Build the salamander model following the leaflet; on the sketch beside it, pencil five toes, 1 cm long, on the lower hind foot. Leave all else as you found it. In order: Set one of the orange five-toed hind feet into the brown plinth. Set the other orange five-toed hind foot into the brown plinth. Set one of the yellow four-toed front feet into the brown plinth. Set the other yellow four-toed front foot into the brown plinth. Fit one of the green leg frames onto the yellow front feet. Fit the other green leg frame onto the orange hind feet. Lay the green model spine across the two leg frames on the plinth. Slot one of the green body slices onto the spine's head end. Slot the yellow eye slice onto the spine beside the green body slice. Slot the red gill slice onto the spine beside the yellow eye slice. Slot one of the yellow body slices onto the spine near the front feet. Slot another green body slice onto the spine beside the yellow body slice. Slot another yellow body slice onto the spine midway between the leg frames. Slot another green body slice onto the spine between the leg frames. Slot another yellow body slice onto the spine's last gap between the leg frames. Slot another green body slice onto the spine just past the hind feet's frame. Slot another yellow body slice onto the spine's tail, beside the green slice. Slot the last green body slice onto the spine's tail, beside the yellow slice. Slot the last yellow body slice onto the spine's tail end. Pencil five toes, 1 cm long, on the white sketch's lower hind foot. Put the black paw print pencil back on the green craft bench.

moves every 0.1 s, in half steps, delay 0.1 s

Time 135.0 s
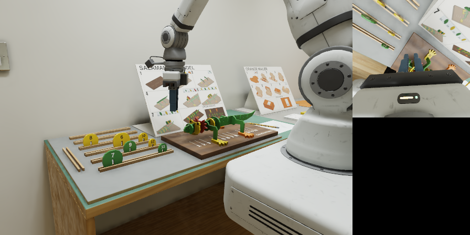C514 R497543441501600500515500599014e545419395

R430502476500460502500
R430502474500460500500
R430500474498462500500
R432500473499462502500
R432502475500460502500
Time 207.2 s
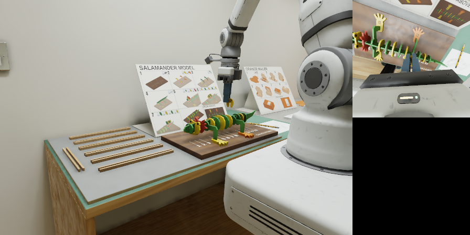C514 R555539473499600500557500582004e571418406

R580502549500538500500
R568508543500534500500
R554516534502526500500
R534522521501516498500
R516524508
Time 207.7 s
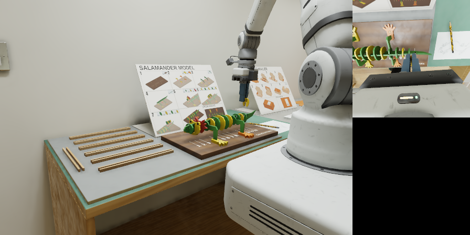C514 R572541484500600500578500562004e577421414

R505520503500502500500
R500514500
hold
R500502498
hold
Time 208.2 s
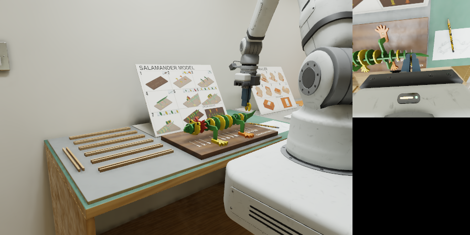C514 R573545484500600500579500561004e577423416

hold
hold
R500508500
R498516500498502499500
R499522502
R500524502
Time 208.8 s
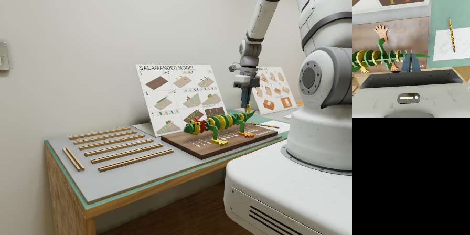C514 R573548485501600499580500560004e577424418

R502524500
R501522498
R500522500
R500520500
R500516500
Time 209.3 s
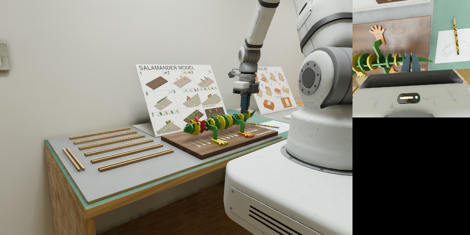C514 R573554485501600499580500560004e577427422

R500512500
hold
hold
hold
hold
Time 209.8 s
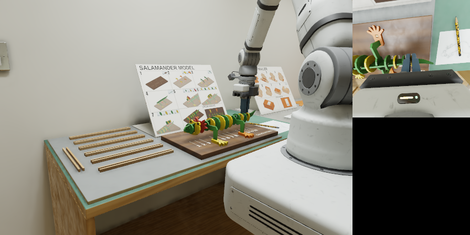C514 R573556485501600499580500560004e577427423

R500500500500500500510
hold
hold
hold
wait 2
R500480500
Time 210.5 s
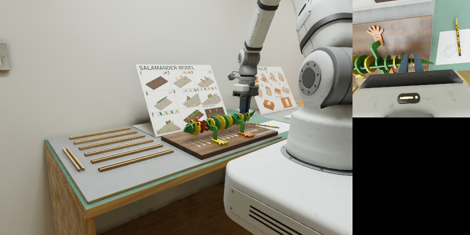C514 R573556485501600499580500560014e577428423

R500458500
R500440498
R500438498
R500448500
R500464500
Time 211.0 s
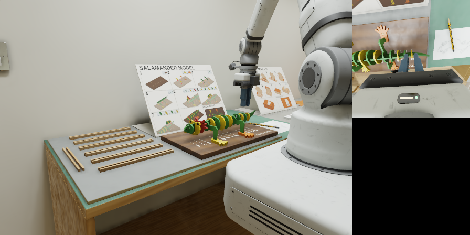C514 R573543485501600499580500560014e577422415

R500478500500500500500
R500488500
R500494500
hold
hold
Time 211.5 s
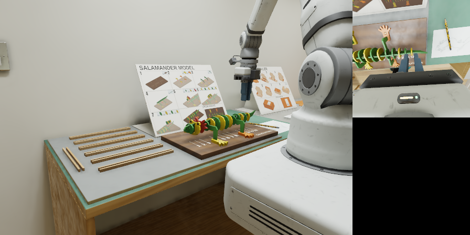C514 R573539485501600499580500560014e577421413

hold
B500500502
B498500507
B496500516
B494500529
B492500540
R498500499 B491500553
B489500563
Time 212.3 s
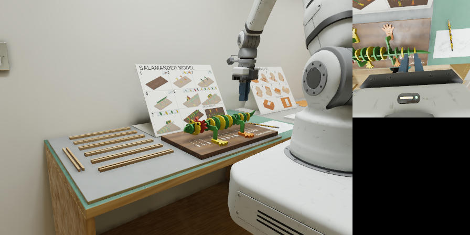C514 R568539482501600499576500565014e575421410

B486500572
B485501582
R498500500 B484502592
R496500499 B483502603
R498500500500498500500 B482502612
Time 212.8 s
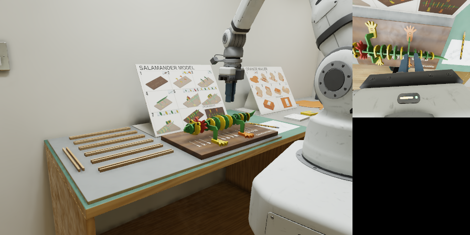C514 R550539471501600500564500577014e570421401

B481503621
R498500499 B481504628
B480503637
B480504641
B480505643
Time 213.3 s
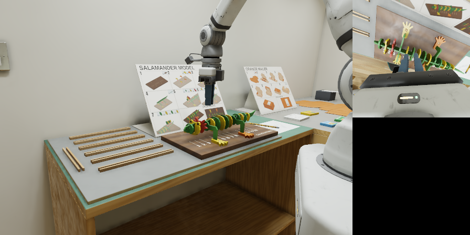C514 R527539450501600500540500592014e565421388

B481506644
B482506647
B483507645
B483506640
B483506635
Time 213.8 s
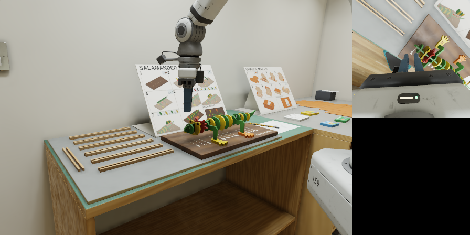C514 R508539420501600500511500599014e563421373

B485508627
B486508619
B485507610
B487509599
R500500502 B489511586
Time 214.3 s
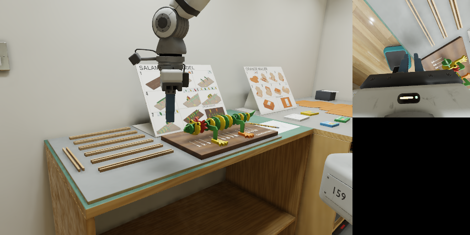C514 R498539391501600500485500599014e562421359

B489510575
B491510563
R503498503 B493512548
R497500497500502500500 B495512533
R501500504 B494512520
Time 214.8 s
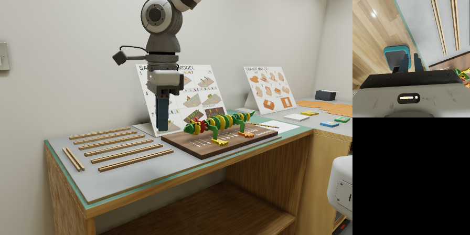C514 R494539372501600501470500596014e563421352

R501500506 B489513505
R500500502 B481513493
B473513486
B465511480
B458511473
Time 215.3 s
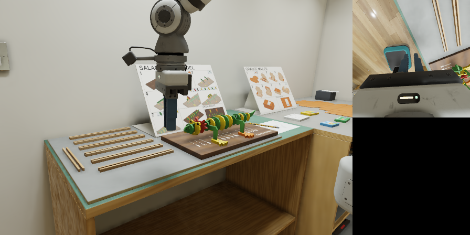C514 R503539380501600500475500597014e573421358

R504498501 B453510465
B447508459
R500500502 B443507451
B441507443
R502500501 B439506437
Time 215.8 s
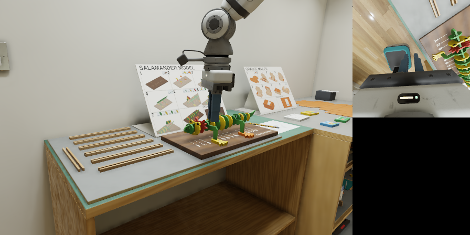C514 R535539403501600500489500599014e602421371

B439506432
B439505432
B442504434
B444504434
B448504437
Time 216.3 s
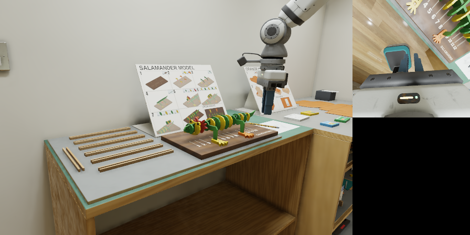C514 R581539427501600500510500599014e640421382

B453503441
B459503447
B465504456
R498500499 B471504466
B479503476
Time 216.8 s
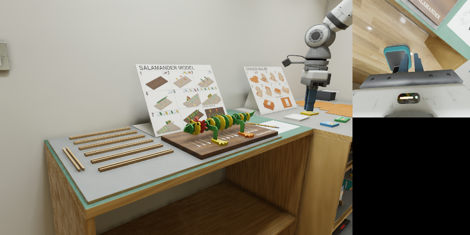C514 R619539442501600500527500596014e667421387

R496502501 B486503487
R497500497
hold
hold
R500500502
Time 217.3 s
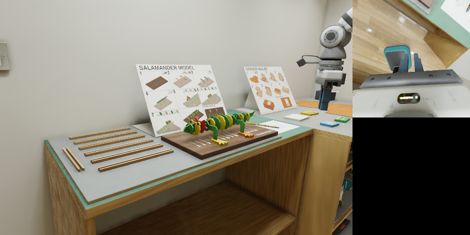C514 R627539443501600500531500595014e672421387

hold
hold
hold
B501500499
B506500495
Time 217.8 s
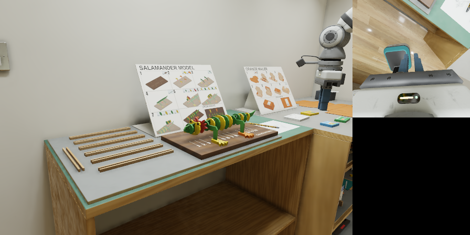C514 R627539444501600500531500595014e672421387

B513500488
B519500479
B524499467
R502500501 B530498455
B536497444
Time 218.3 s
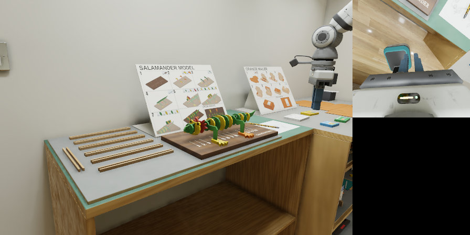C514 R621539448501600500533500595014e663421392

B541496436
R500500502 B545495430
B549493427
B552492425
B553491425
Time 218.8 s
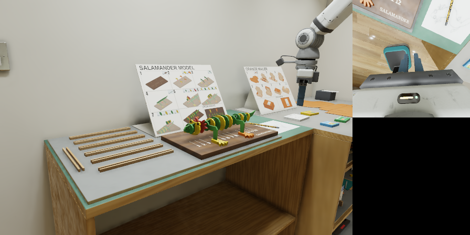C514 R618539468501600500547500588014e650421407

B554490427
B554488432
B554486441
B551487446
B549485452
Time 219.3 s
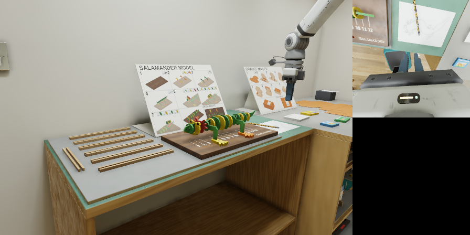C514 R621540496501600499566500575014e639421428

B546483457
B541483461
R500498498 B536482468
B530481477
B525480482
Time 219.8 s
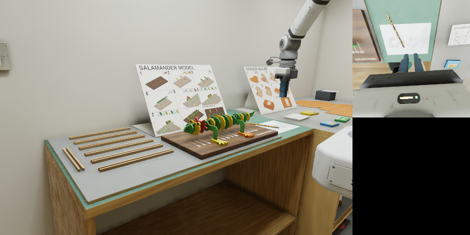C514 R624539516501600500577500564014e631421446

B519479486
B513478494
R500500498 B507478501
hold
hold
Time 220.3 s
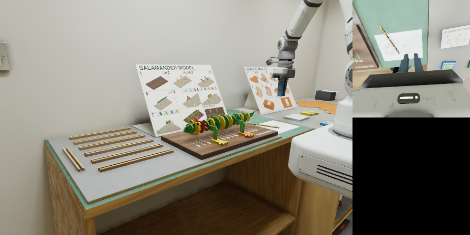C514 R626539524500600499581500559014e629421452

hold
hold
hold
R495482497500498500500 B500500500
R486470493500492500503
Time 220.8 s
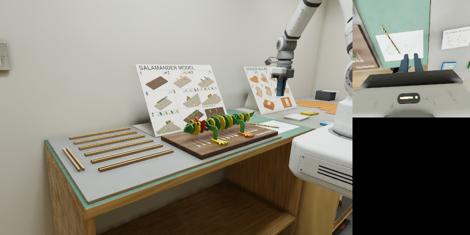C514 R625539523500600499580500560014e629421451

R465494484500480500500
R444534472500470500500
R429564470500464500500
R428572468500462502500
R440566471500468502500
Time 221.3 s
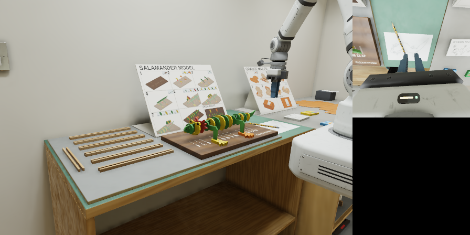C514 R613545518501600500564500576017e622422452

R456558478500476500500
R472544488500484500500
R486534495
R497520497
R500514498
